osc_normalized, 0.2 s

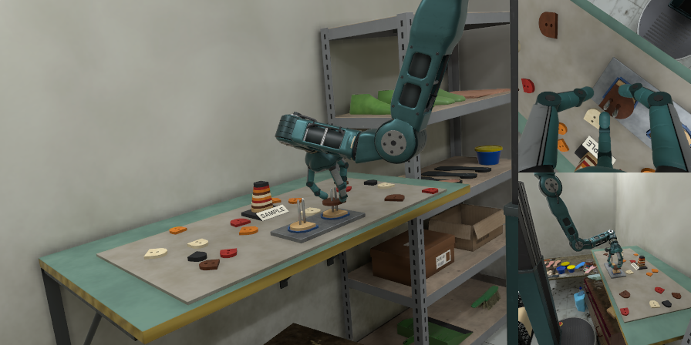R 445 -46 80, 3 -37 -93, -5 93 -37, 47, tips 0 -28 151, 29 17 153, -30 17 152. Base. Camera -428 905 409, 77 -61 -20, -64 -76 -11

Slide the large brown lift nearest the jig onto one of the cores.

[0.001, 0.000, -0.107, 0.000, 0.000, 0.000, 0.57, 0.000, 0.000, 0.000, 0.000, 0.000, 0.000, 0.000, 0.000, 0.000, 0.000, 0.000, 0.000]
